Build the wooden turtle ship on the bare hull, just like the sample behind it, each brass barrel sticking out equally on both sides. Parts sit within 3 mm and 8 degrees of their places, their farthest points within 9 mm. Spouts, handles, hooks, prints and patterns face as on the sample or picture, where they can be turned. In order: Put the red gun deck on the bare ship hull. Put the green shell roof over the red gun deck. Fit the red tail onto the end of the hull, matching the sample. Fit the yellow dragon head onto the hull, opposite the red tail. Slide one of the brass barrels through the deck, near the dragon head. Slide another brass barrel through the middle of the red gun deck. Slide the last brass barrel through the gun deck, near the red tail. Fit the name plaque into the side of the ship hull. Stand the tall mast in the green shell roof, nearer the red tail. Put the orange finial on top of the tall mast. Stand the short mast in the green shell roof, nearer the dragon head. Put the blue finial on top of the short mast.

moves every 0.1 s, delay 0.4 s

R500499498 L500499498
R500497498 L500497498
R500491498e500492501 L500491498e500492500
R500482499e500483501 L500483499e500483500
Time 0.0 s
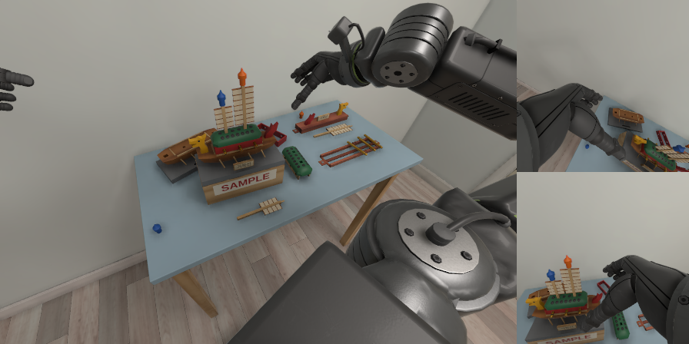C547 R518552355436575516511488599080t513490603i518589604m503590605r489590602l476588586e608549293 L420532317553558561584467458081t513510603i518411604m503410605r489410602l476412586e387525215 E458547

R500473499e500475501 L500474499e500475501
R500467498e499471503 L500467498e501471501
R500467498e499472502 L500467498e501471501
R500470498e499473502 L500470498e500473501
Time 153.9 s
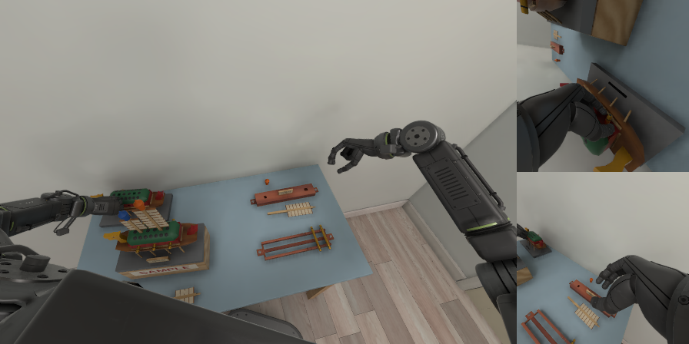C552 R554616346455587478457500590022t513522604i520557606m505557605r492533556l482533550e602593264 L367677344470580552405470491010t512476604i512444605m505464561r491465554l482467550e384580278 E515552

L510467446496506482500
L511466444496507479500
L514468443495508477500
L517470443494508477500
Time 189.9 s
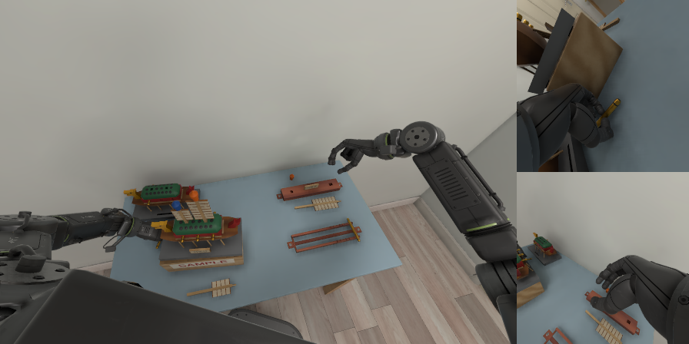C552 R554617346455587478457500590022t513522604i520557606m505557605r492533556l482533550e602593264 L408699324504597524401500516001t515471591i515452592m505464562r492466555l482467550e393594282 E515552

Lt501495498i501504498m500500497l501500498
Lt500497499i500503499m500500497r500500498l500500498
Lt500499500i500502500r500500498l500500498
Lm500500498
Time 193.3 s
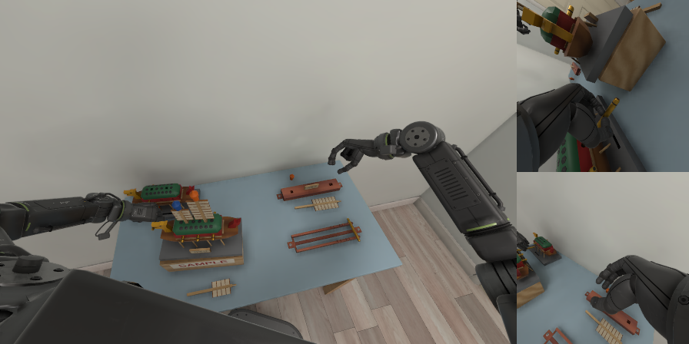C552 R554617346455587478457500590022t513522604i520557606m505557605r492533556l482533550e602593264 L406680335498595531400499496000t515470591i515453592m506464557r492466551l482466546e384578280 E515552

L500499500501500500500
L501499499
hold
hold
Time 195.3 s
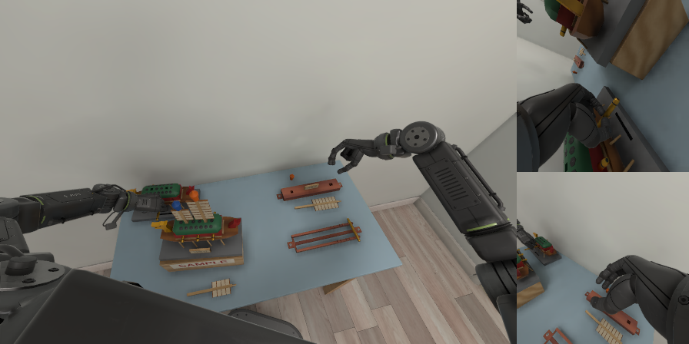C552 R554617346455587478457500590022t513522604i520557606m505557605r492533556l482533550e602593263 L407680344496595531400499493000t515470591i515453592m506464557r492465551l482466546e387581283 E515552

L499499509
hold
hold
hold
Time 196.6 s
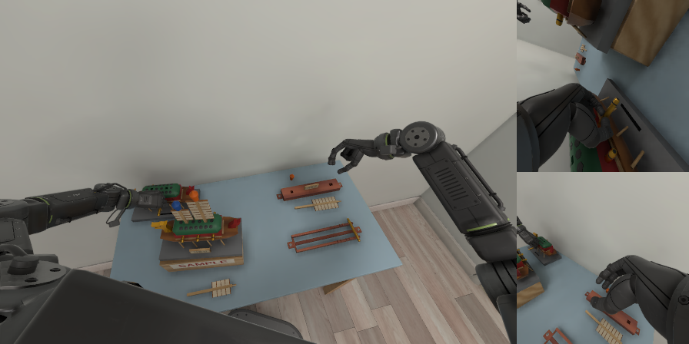C552 R554617346455587478457500590022t513522604i520557606m505557605r492533556l482533550e602593263 L406681349496591541400499493000t515470591i515453592m506464557r492465551l482466546e388584284 E515552

hold
Lt500498499i500502499
Lt500499500i500501500
Lt500501500i500499500
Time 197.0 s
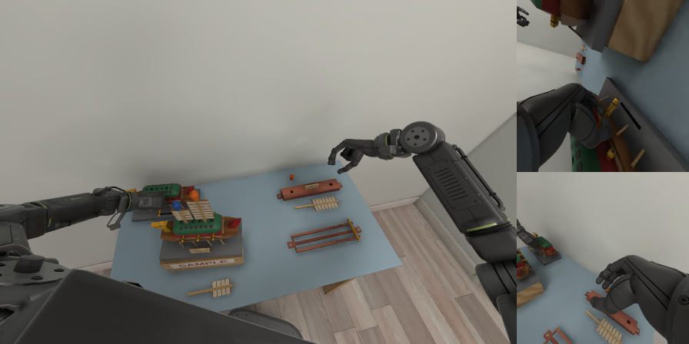C552 R554617346455587478457500590022t513522604i520557606m505557605r492533556l482533550e602593264 L406681349495589545400498493000t515470591i515453592m506464557r492465551l482466546e388585282 E515552

Lt500502500
Lt500502500i500498500
Lt500503500i500497500
Lt500505500i499493500m500500501r500500501l500500501
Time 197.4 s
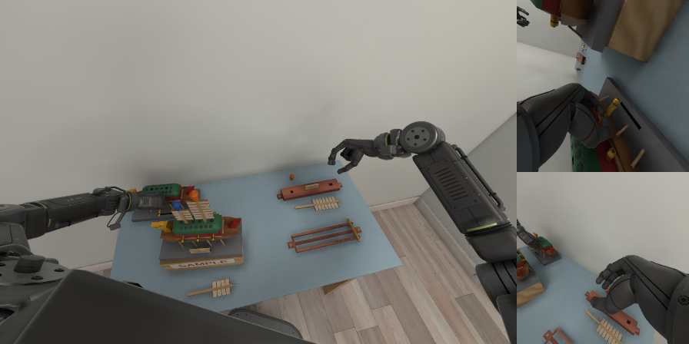C552 R554617346455587478457500590022t513522604i520557606m505557605r492533556l482533550e602593263 L406681349495589545400498493000t515470591i515453592m506464557r492465551l482466546e388585282 E515552

Lm500500503r500500502l500501502
Lm500500504l500501502
Ll500501502
Lm500500502r499500502l500501502
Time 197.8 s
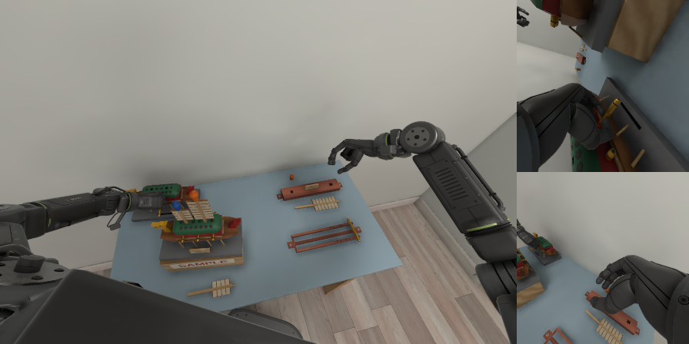C552 R554617346455587478457500590022t513522604i520557606m505557605r492533556l482533550e602593263 L406681349495589545400498493004t515473591i515450592m506463557r492465551l482466546e388585282 E515552

Ll500500501
L501499498501500500500l500500501
L501499497503500500500r500501501
L501499495505500500500m500500501
L501500492509500501500l501500501
L502501489513500501500r500500501
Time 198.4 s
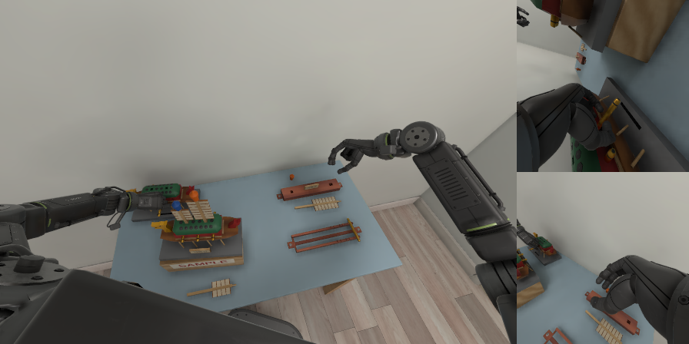C552 R554617346455587478457500590022t513522604i520557606m505557605r492533556l482533550e602593263 L406681349495589545400498493010t515477591i514445592m506464562r491465554l482468549e388585282 E515552

L502501486517499502500e493506478
L501502484520499502500
L501501485520499502500
L500502486518499502500
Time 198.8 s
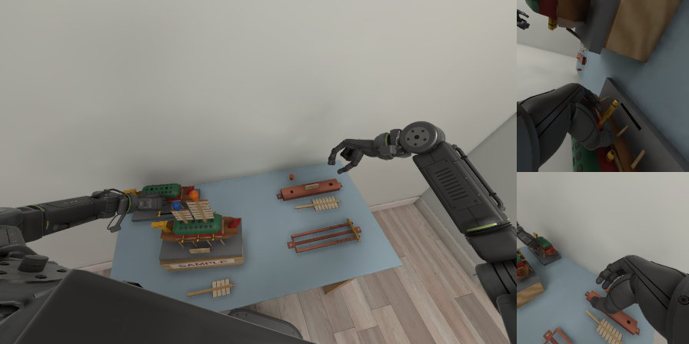C552 R554617346455587478457500590022t513522604i520557606m505557605r492533556l482533550e602593263 L406681348495587550400499493010t515477591i514445592m506464562r491466555l482467550e387585280 E515552

L500501489514499501500
L500501492511499501500
L500500495
hold
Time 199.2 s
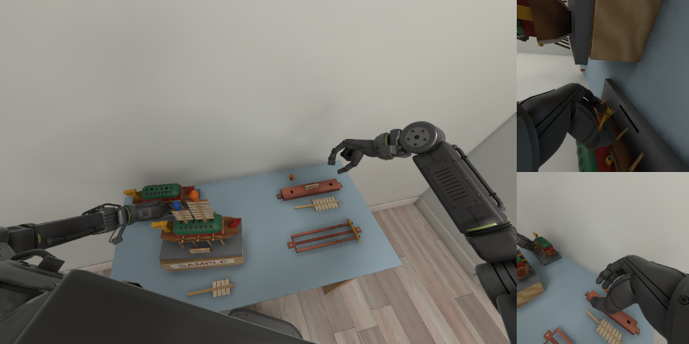C552 R554617346455587478457500590022t513522604i520557606m505557605r492533556l482533550e602593264 L407682345493575566400499492010t515477591i514445592m506464563r491466556l482467550e385587272 E515552

hold
hold
hold
L501500498502502500500t500495500i501506500
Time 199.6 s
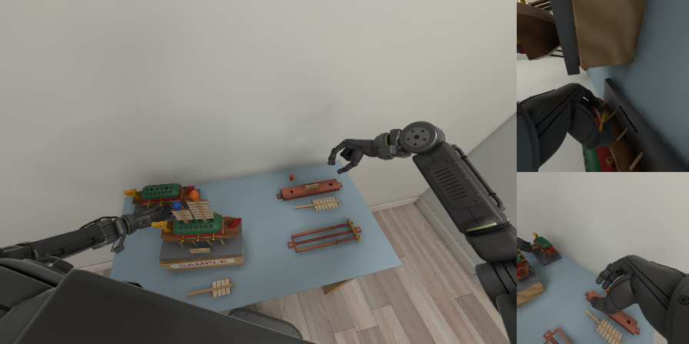C552 R554617346455587478457500590022t513522604i520557606m505557605r492533556l482533550e602593264 L407682343492566575400499490010t515477591i514445592m506464563r491466556l482467550e385591265 E515552

L500501497503503501500
Li501506500
Li501506500
Li501506500
Lt499498499i500506499
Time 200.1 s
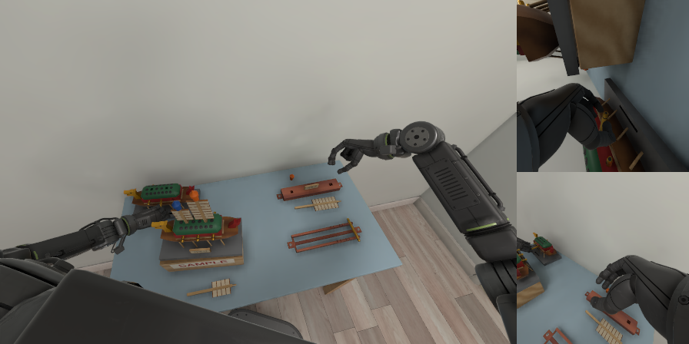C552 R554617346455587478457500590022t513522604i520557606m505557605r492533556l482533550e602593264 L407682342492564576400499491009t515476591i515446592m506464563r491466556l482467550e385592265 E515552

Lt500500499i500502499
Lt500497497i500503497m500500498r500500498l500500498
L501498500499500500500t501495497i501504497m500500497
L501497500497500500500r500500497l501500498
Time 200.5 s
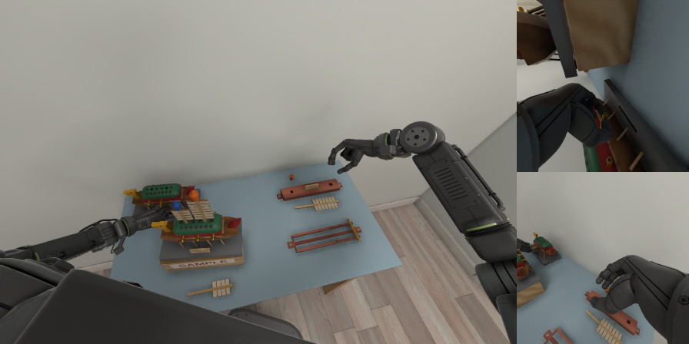C552 R554617346455587478457500590022t513522604i520557606m505557605r492533556l482533550e602593264 L407682342493562578400498493001t515472591i516453593m506464563r491466556l482467550e386592264 E515552

L501495500493499499500t501494498i501505498m500500497l501500498
L502493500490498499500m500500497r500500498
L502493500488497499500r500500498l500500498
L501493500490498499500m500500497r500500498l500500498
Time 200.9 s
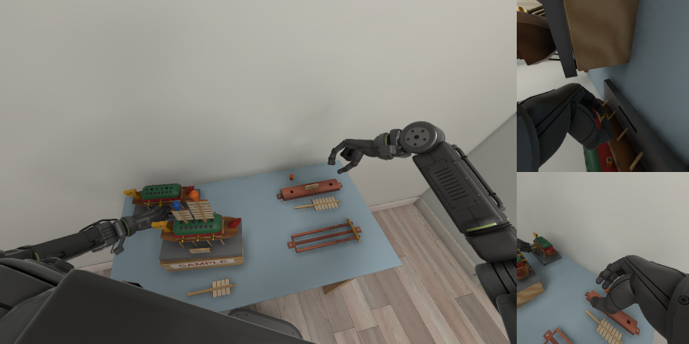C552 R554617346455587478457500590022t513522604i520557606m505557605r492533556l482533550e602593264 L407682342493563578400498493001t514472590i516455592m506464561r491466554l482467549e385592265 E515552

L500495499492498499500
Li501506497m500500497r500500498l500499498
hold
hold
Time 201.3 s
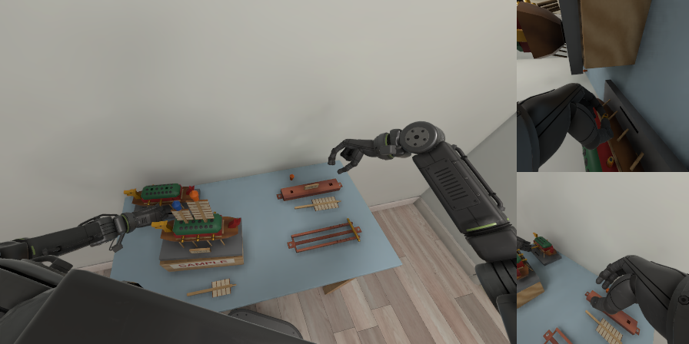C552 R554617346455587478457500590022t513522604i520557606m505557605r492533556l482533550e602593264 L407681342493570571400498491000t515472590i516455592m506464557r492466552l483467547e384588267 E515552

L501499499m500499499r500499498l500499499
hold
hold
L501499502
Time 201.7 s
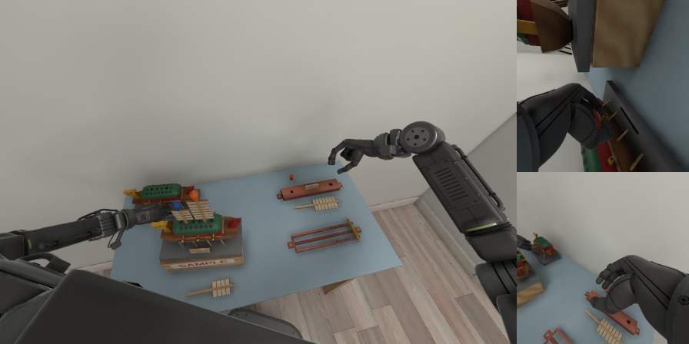C552 R554617346455587478457500590022t513522604i520557606m505557605r492533556l482533550e602593264 L407680342492575566401499490000t515472590i516455592m506463554r492466550l482467544e383585269 E515552

L501499504
L501498507
L501498509
L501499509
L500499509
L500499508
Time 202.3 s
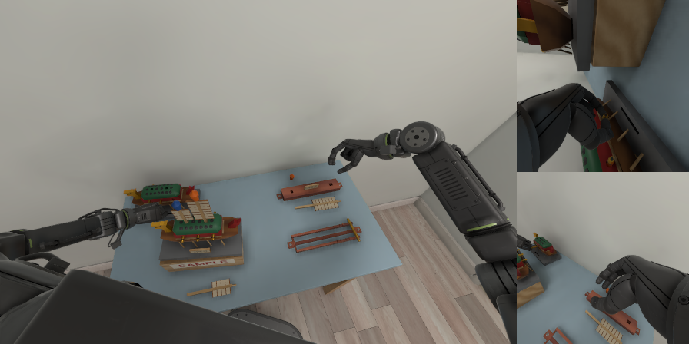C552 R554617346455587478457500590022t513522604i520557606m505557605r492533556l482533550e602593264 L407680343492575566401499490001t515472590i516455592m506463553r492465548l482466543e383586270 E515552

L500499508
hold
hold
hold
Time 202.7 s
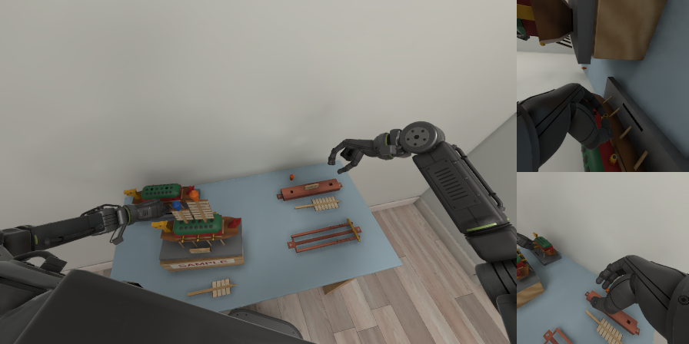C552 R554617346455587478457500590022t513522604i520557606m505557605r492533556l482533550e602593264 L407680346492575566401499490001t515472590i516455592m506463553r492465548l482466543e384587272 E515552

hold
hold
L500499501
L500499504
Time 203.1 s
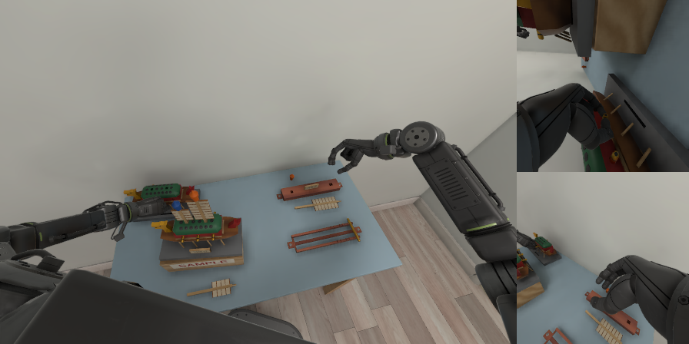C552 R554617346455587478457500590022t513522604i520557606m505557605r492533556l482533550e602593264 L407680348492575566401499490001t515472590i516455592m506463553r492465548l482466543e385587273 E515552

L500499506
L500498507
L500498507
L500499507
L499499506
L500499506
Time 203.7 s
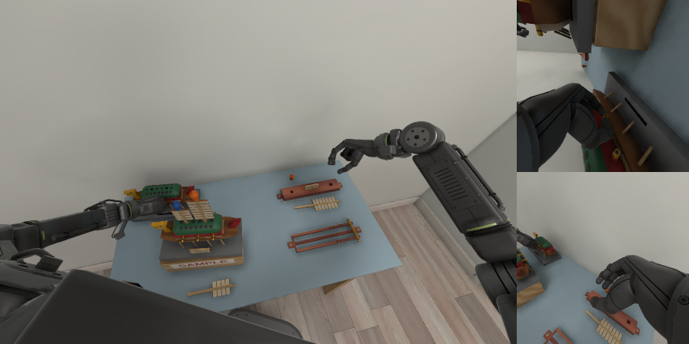C552 R554617346455587478457500590022t513522604i520557606m505557605r492533556l482533550e602593264 L407680350492575566401499490001t515472590i516455592m506463553r492465548l482466543e386588274 E515552

L500499503
hold
hold
hold
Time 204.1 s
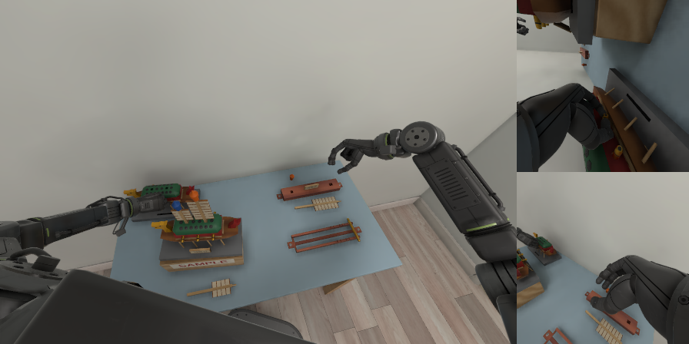C552 R554617346455587478457500590022t513522604i520557606m505557605r492533556l482533550e602593264 L406680352492575566401499490001t515472590i516455592m506463553r492465548l482466543e387588276 E515552

Lt501496499i501505497r500499499
Lt500499500i500502499
Lt500501500i500499500r500501500
Lt500501500i500498500r500501501
Lt500502500i500498500
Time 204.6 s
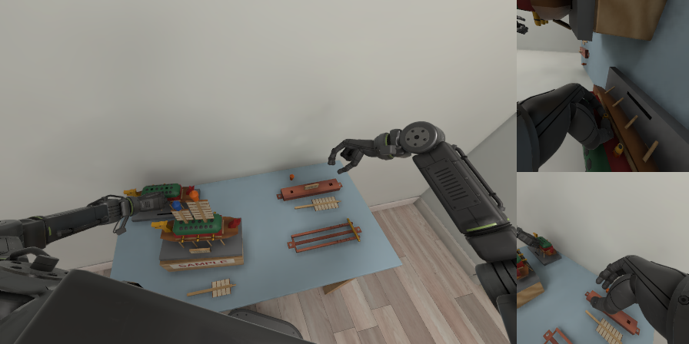C552 R554617346455587478457500590022t513522604i520557606m505557605r492533556l482533550e602593264 L406680353492575566401499490001t515472590i516455592m506463553r492465548l482466543e387589276 E515552

Lt500503500i500497500
Lt500506500i499493500m500500501r500500501l500500501
Lt500504500i499492500m500501505r500501503l500501503
Lt500501500i499494499m500501506
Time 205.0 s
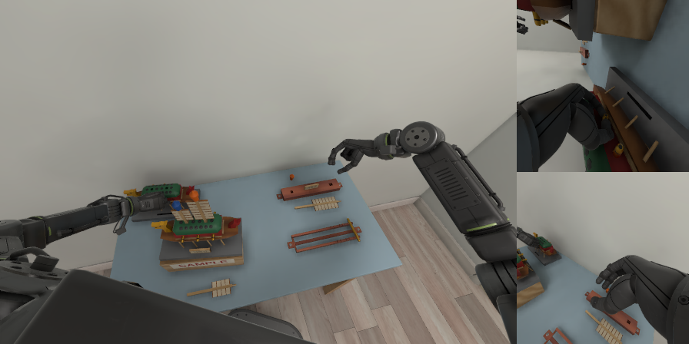C552 R554617346455587478457500590022t513522604i520557606m505557605r492533556l482533550e602593264 L406680353492575566401499490003t515473591i516454593m506463553r492465548l482466543e387589276 E515552

Lt500498500m500501506l501502503
Lm499500504r500499503l501501503
Lm499500503r500499503
L501498498r500500503
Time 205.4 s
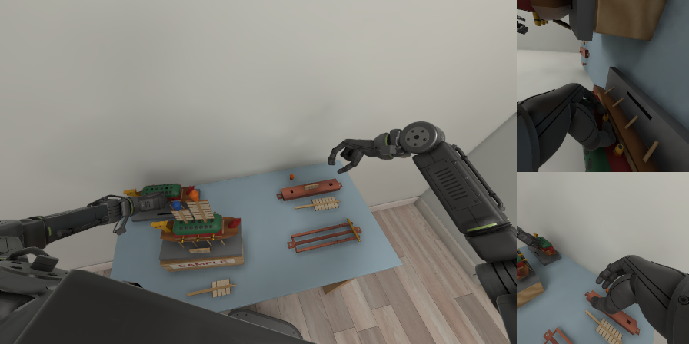C552 R554617346455587478457500590022t513522604i520557606m505557605r492533556l482533550e602593264 L406680353492575566401499490011t515478591i515447592m506463555r492466549l482466545e387589276 E515552

L501495493l500500501
L502492486l500500501
L502486476i500501500r500500501
L503482466500501498500
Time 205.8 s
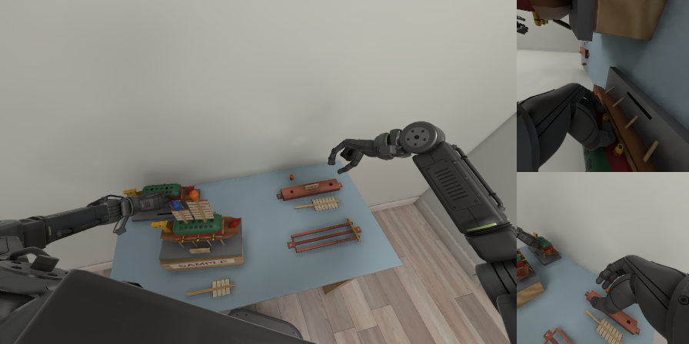C552 R554617346455587478457500590022t513522604i520557606m505557605r492533556l482533550e602593264 L406680353492575566401499490010t515476591i515444592m505464561r492466553l482468548e387589276 E515552

L501479454500502493500
L500478446500503487500
L499479440500504483500
L500479438500504481500
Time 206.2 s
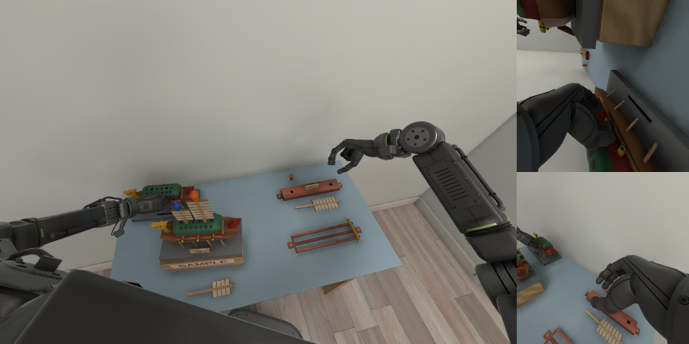C552 R554617346455587478457500590022t513522604i520557606m505557605r492533556l482533550e602593263 L407678350492575566401499489010t515476591i515444592m505464562r492466555l482468550e385586274 E515552

L503480436499505481500
L507480436498506482500
L515481438496508484500
L524482442494509486500
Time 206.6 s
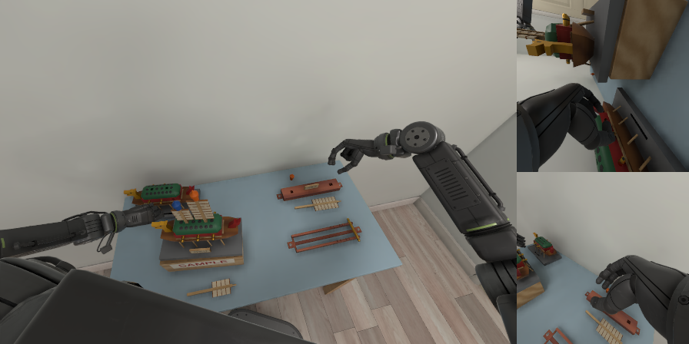C552 R554617346455587478457500590022t513522604i520557606m505557605r492533556l482533550e602593264 L407671334502575566401510492009t515476591i515445592m505464562r492466555l482467550e378576266 E515552

L536484450493510489500
L547487458492511493500
L556491469492510496500
L562494477492510498500
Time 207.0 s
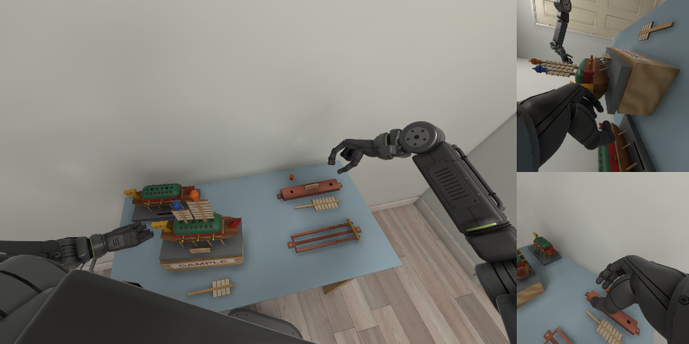C552 R554617346455587478457500590022t513522604i520557606m505557605r492533556l482533550e602593264 L410665314521575563404529498009t515476591i515445592m505464562r492466555l482468550e376568265 E515552

L566497486493509499500
L567498491493508500500
L568500496494506500500
L568501499495505501500
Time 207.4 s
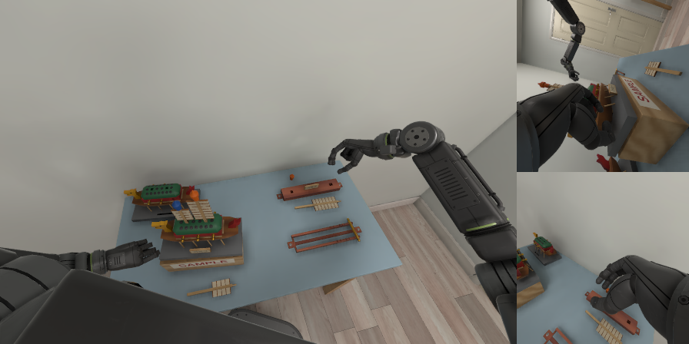C552 R554617346455587478457500590022t513522604i520557606m505557605r492533556l482533550e602593264 L424661299534577554408538505009t515476591i515445592m505464562r492466555l482468550e375563267 E515552

L569503502496503501500
L569504504496502502500
L569505506497501502500
L569506508497501503500
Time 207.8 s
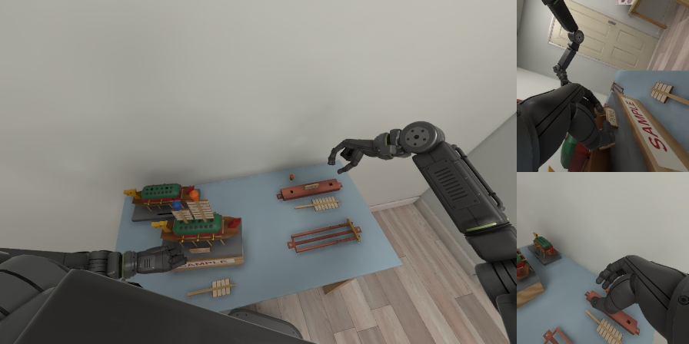C552 R554617346455587478457500590022t513522604i520557606m505557605r492533556l482533550e602593264 L445661295539581544408539510009t515476591i515445592m505464562r492466555l482467550e376569264 E515552

L568507509498500503500
L568508510498499503500
L568509510499498504500
L567510511499497505500e547551508
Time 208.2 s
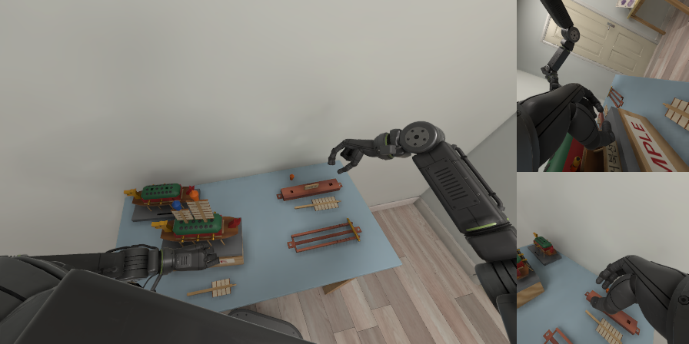C552 R554617346455587478457500590022t513522604i520557606m505557605r492533556l482533550e602593264 L467663296538584539408537511009t515476591i515445592m505464562r492466555l482467550e380583263 E515552

L567511511500495506500e553551504
L566511512500494506500e558549500
L565512514501493507500e564545499
L565513516501492508500
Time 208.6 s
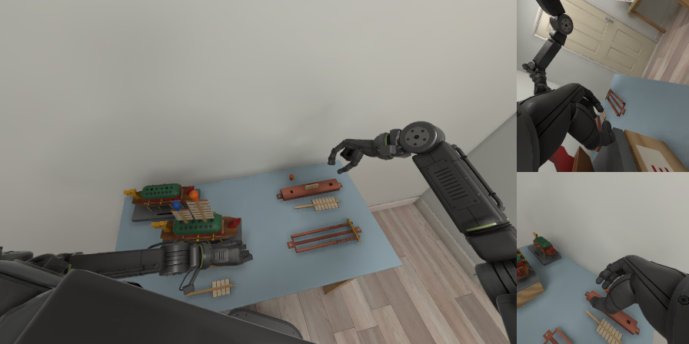C552 R554617346455587478457500590022t513522604i520557606m505557605r492533556l482533550e602593264 L489666299535586537406534509009t515476591i515445592m505464562r492466555l482467550e391599268 E515552

L564514517502491510500
L564515518503490511500
L562517519503489512500
L560517520503488512500
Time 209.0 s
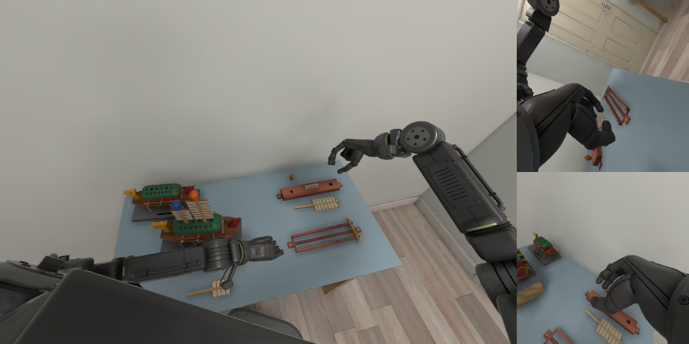C552 R554617346455587478457500590022t513522604i520557606m505557605r492533556l482533550e602593264 L511670304527588539404528503009t515476591i515445592m505464562r492466555l482467550e409615269 E515552

L555517519503488512500
L549516517504489512500
L538513513503491510500e561493504
L527509509503494507500e543491510
